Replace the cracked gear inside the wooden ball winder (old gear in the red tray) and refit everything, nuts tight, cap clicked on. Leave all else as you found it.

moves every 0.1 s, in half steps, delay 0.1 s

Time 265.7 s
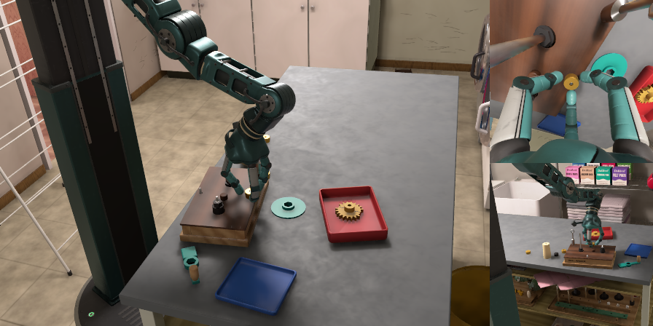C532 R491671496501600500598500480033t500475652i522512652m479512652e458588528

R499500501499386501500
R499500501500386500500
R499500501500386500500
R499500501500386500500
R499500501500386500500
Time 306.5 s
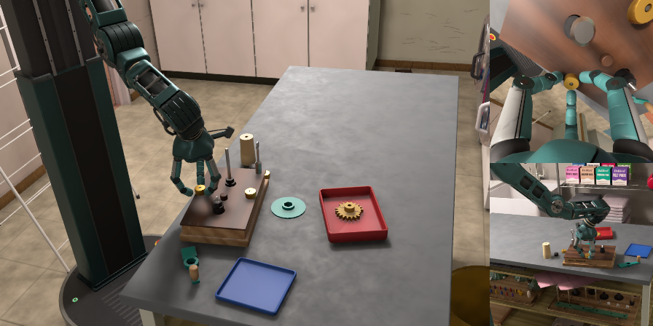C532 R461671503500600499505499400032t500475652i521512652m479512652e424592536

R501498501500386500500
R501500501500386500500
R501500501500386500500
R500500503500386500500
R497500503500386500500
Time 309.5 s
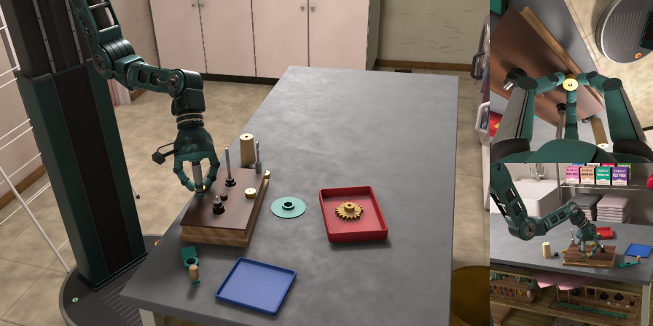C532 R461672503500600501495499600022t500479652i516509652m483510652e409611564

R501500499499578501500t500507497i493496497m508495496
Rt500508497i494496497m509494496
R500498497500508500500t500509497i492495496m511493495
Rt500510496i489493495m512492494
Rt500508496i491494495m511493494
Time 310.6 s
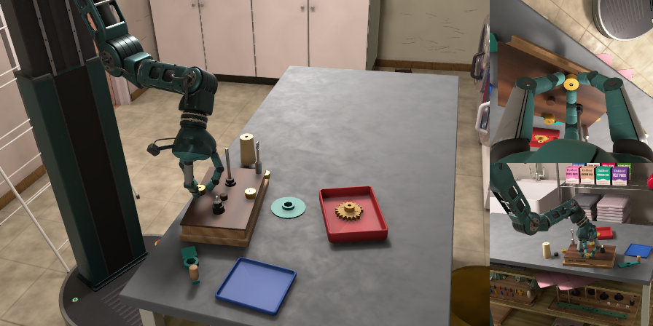C532 R461671503500600500525500597026t500478652i518510652m481511652e415608561

R499500501500422500500i502501500m498501500
R500498500499422499500t500499500i502501500
R499500499499446499500i502501500
R499500499t500499500i502501500m499501500
R500500500
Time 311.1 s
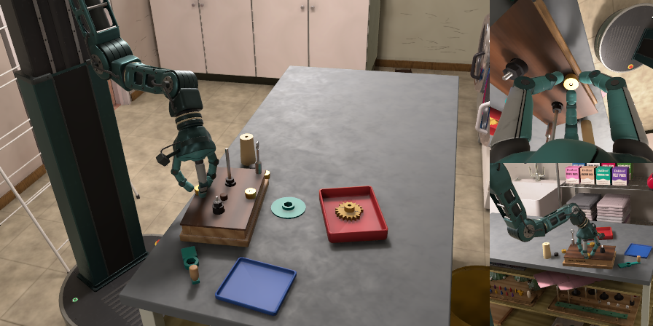C532 R461671503500600500467500595031t500476652i520512652m479512652e407611565

hold
hold
Rt500499500
Rt500503500i497498500m504498500
hold
R500500500500506500500t500504500i496498500m504498500
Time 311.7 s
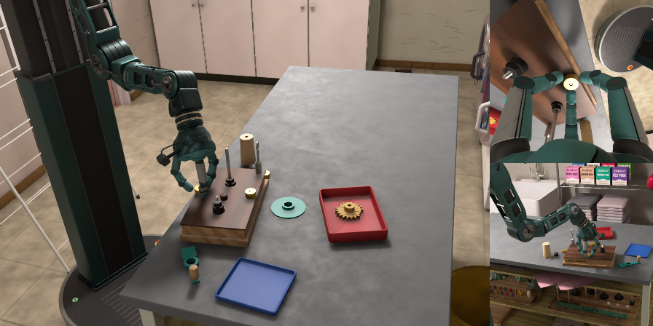C532 R461671503500600500468500595030t500477652i520512652m480512653e407611565

R500500500500520500500t500504500i496498500m504497500
R500500500500542500500t500504501m504498500
R501502501501572501500t500501499i498499499m503498498
R501504501501594501500t500509496i488493494m513493493
R500506500500604500500t500517491i479488487m521488487
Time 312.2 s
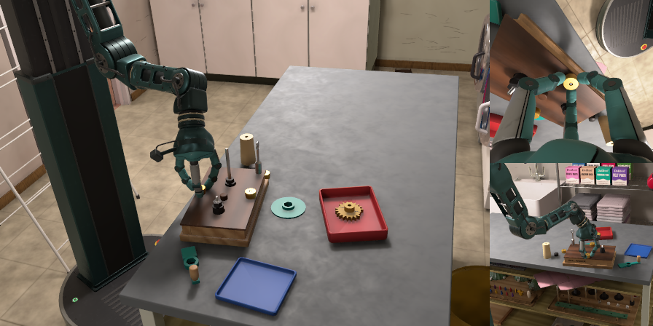C532 R461671503500600501506499600023t500479653i517510652m484509652e411610564

R500504500499606501500t500522488i476486484m524486484
R500502497499606501500i478487485
R500502497500606500500t500521489i479487486
R499502499501606501500t500520489i478487486
R497500500501592501500i477486485
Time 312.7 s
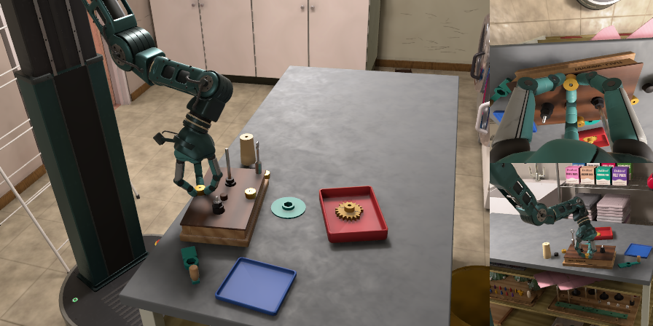C532 R461672503500600500585500553019t500481652i515509651m485509651e424602555

R497500500501552501500i478487486m523486485
R499500499
R500500500501504499500i478486485m525485484
hold
hold
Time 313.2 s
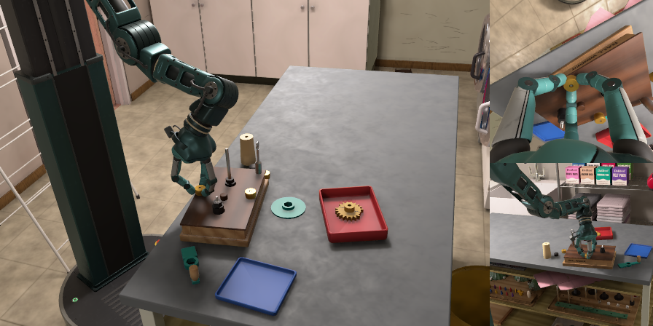C532 R461672503500600500597500523020t500482651i516509651m484509652e430597548

Rt500511495i485491492m516490492
Rt500502499i497498499m503498499
Rt500499500i501500500m499500500
Rt500499500m499501500
Rt500499500i501501500m499501500
Rt500498500i502501500m498501500
Rt500496500i503502500m497502500
Rm496502500
Rt500499500
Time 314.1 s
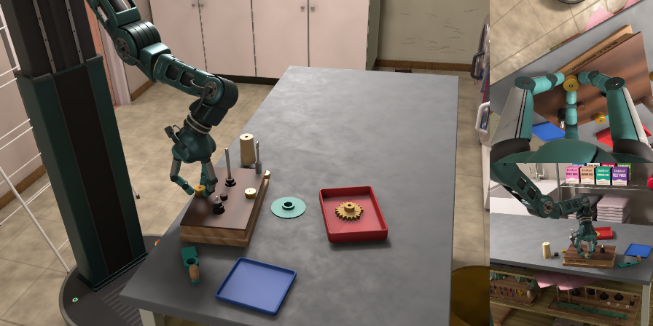C532 R461672503500600500597500523028t500477651i519511652m481511652e429597548

Rm497502500
hold
R500498500
Rm500500501
Rt500499500i501501500
Rt500498501i502501501m500500501
Rt500497501m499500500
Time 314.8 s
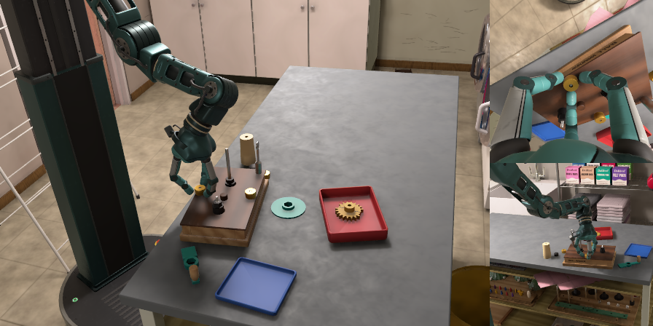C532 R461672503500600500597500523033t500476652i521512652m478513652e429597548

hold
R500492500i501501500
R500476500
R503464497500494500500
R508468491500478500500
R515478484500466500500
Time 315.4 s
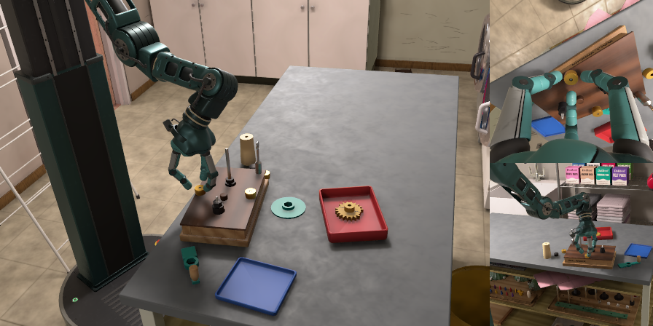C532 R461667503500600500597500526036t500474652i523513652m477513652e428598549

R521488481500460500500
R525492477500460500500
R524498478499460501500
R518502481500468500500
R510502490499482499500
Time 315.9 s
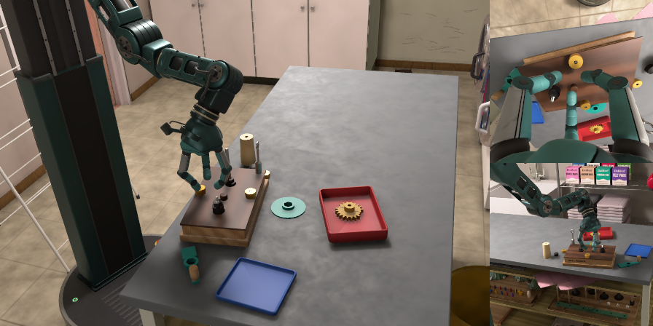C532 R467664498499600501581500558036t500474652i523513652m477513652e431596549

hold
hold
hold
R497500503 B501500500
R494500506 B503500500
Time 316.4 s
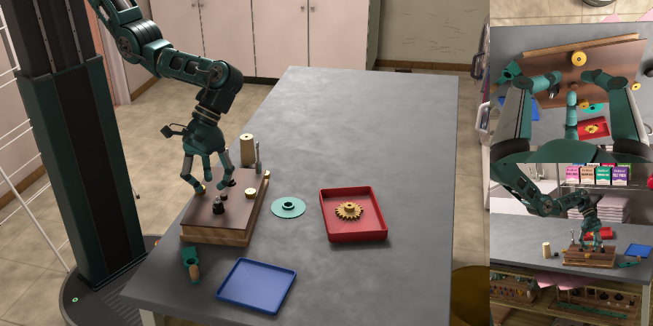C532 R467664497500600500579500562036t500474652i523513652m477513652e431596549

R492500509 B506500500
R489500512 B509500500
R485502513 B511500500
R482502516 B513500500
R481500520 B514500500
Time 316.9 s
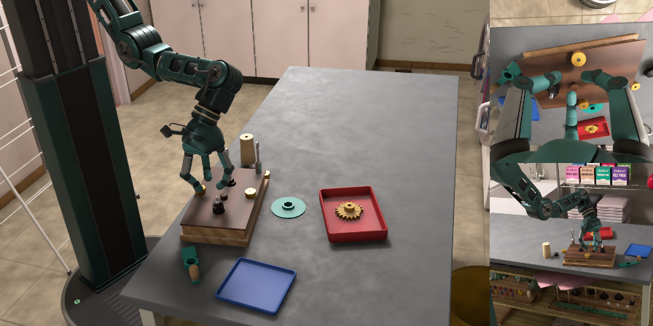C532 R467664497500600500579500562036t500474652i523513652m477513652e430599549

R479500522 B515500500
R476500522 B515500500
R476500522 B515500500
R479500522 B515500500
R482500519 B514500500
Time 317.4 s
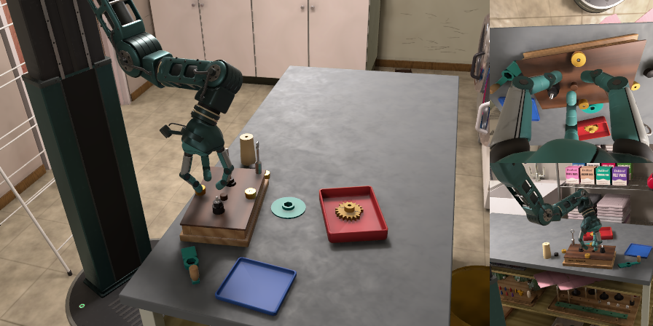C532 R467664497500600500579500562036t500474652i523513652m477513652e429605549

R483500517 B512500500
R485500513 B510500500
R487500510 B508500500
R490500507 B506500500
R496500504
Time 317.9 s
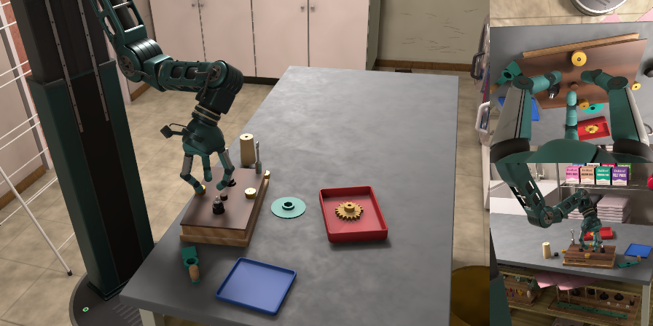C532 R467664497500600500579500562036t500474652i523513652m477513652e429607549

hold
hold
hold
hold
hold
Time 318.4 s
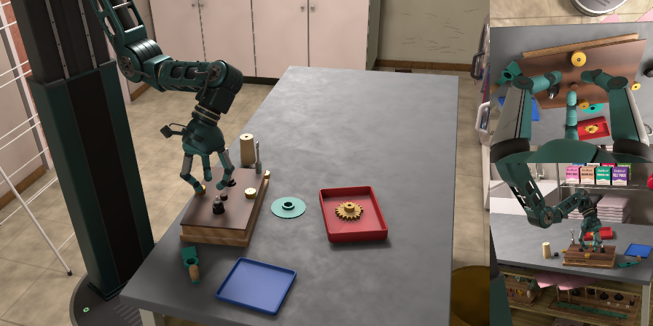C532 R467664497500600500579500562036t500474652i523513652m477513652e429608549

R515492495500486500500
R530484492500472500500
R544484489500464500500
R548492488500462500500
R551498488500462500500
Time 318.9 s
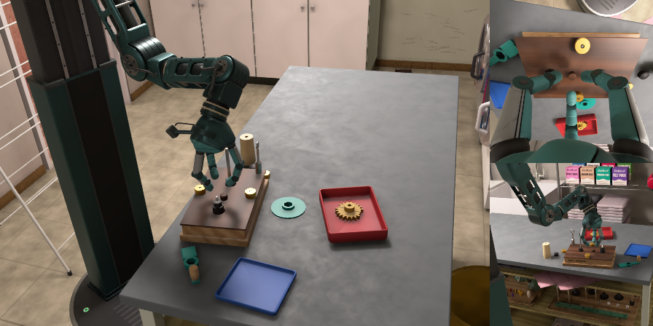C532 R474662495500600500565500576036t500474652i523513652m477513652e432607548

R551500488500462500500
R549500486499462499500
R549502486499462499500
R549504489500462500500
R551502488500462500500
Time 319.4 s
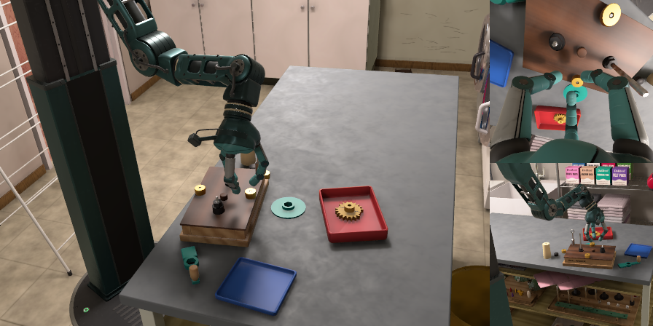C532 R487662492500600500535500594036t500474652i523513652m477513652e438603546

R551504488500462497500
R549506489500462497500
R549508492499462499500
R548510496500462500500
R548516502500462500500
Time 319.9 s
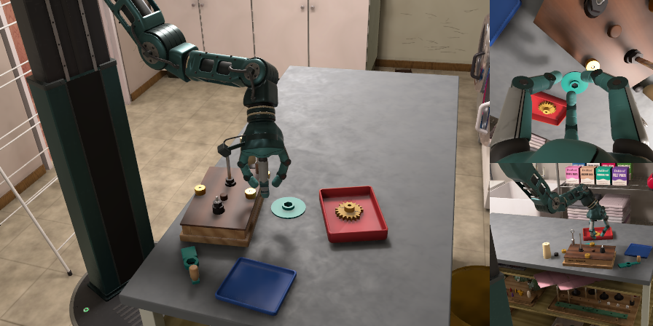C532 R501664489500600500500500600036t500474652i523513652m477513652e445598543

R545520508499462499500
R538526515500462497500
R530530521500462497500
R523534528500462500500
R515536531500462500500
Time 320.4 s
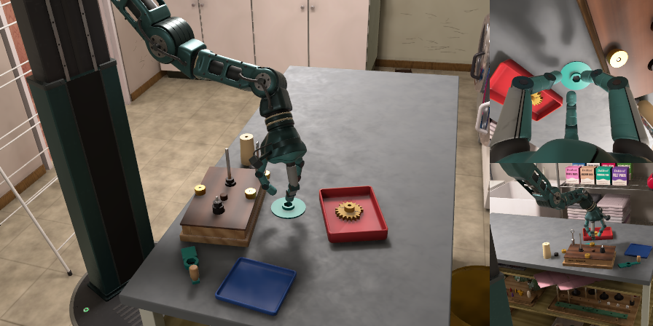C532 R511671493500600500465500594036t500474652i523513652m477513652e450594542

R509532531499466499500
R503528528500472497500
R500516517501484499500
R499506504500494500500
hold
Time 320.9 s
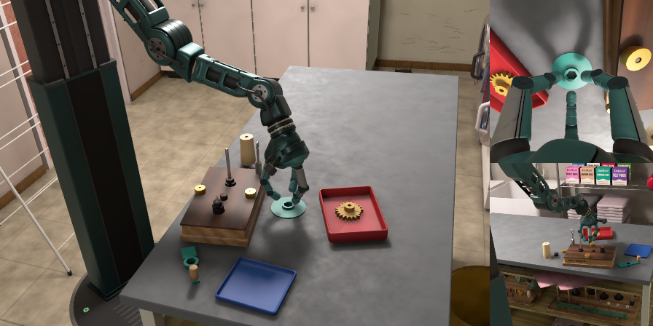C532 R512677499500600500444500583036t500474652i523513652m477513652e448597544

hold
R500510500
R497522500
R499526499
R500522497
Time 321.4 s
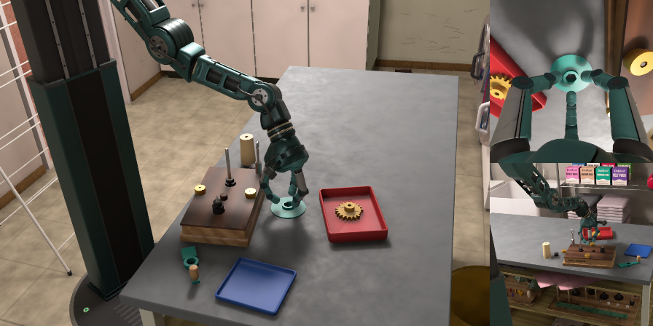C532 R512680499500600500444500583036t500474652i523513652m477513652e449596544

R500518500
R499512501
R499506501
hold
hold
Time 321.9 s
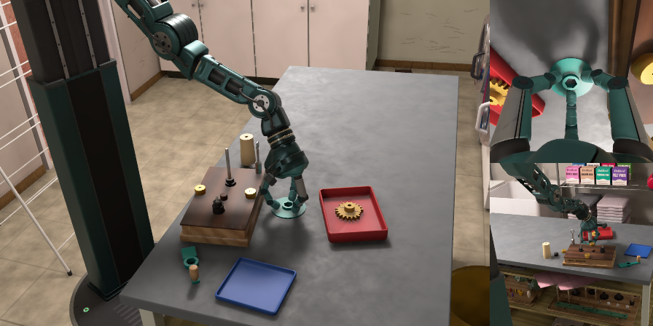C532 R512683499500600500444500583036t500474652i523513652m477513652e452593542

R500504500t500502500i498499500m502499500
Rt500508500i493496500m507496500
R500506500t500512500i490494500m510494500
Rt500502500i499499500m501499500
R497508500501500501500t500503498i496498497m505497497
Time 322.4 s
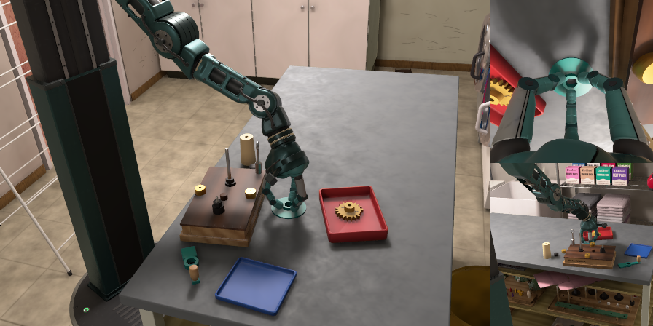C532 R513683499501600499444501583025t500480653i518510653m481511653e453592542

Rt500506495i491495494m510494494
Rt500508496i490494494m511493494
hold
R496502501i491495496
R496492501
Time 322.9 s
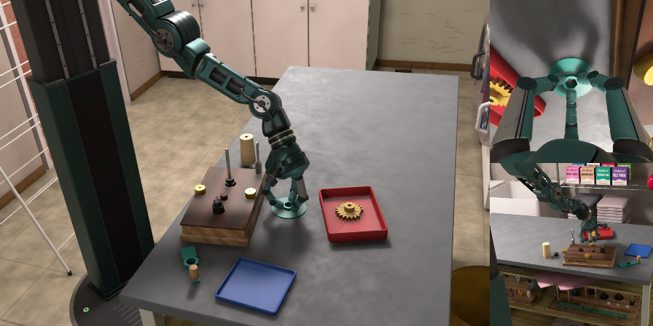C532 R512684499500600500444500583024t500480651i517510651m482510651e454591541

R499472501500502500500
R499440501500512500500
R492414503500524500500
R483398506500534500500
R471392510500538500500
